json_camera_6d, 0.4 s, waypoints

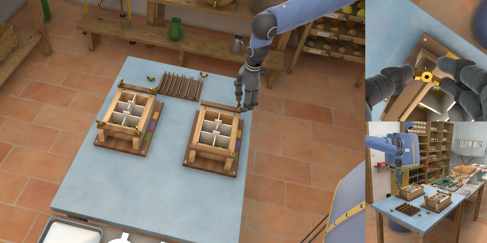R 240 -79 1410, -9 66 75, 30 73 -61, 31, tips 0 -27 176, 15 23 177, -15 29 179. Base. Camera 1108, 9 -66 -75
{"arm": {"position": [0.240, -0.079, 1.410], "rotation": [0.949, -0.173, 0.262, 0.302, 0.733, -0.609], "gripper": 0.031, "thumb": [0.000, -0.027, 0.176], "index": [0.015, 0.023, 0.177], "middle": [-0.015, 0.029, 0.179]}, "base": [0.000, 0.000, 0.000]}

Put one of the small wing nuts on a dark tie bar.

{"arm": {"position": [0.240, -0.073, 1.417], "rotation": [0.949, -0.173, 0.262, 0.302, 0.733, -0.610], "gripper": 0.029, "thumb": [0.000, -0.027, 0.176], "index": [0.015, 0.026, 0.178], "middle": [-0.015, 0.024, 0.178]}, "base": [0.000, 0.000, 0.000]}
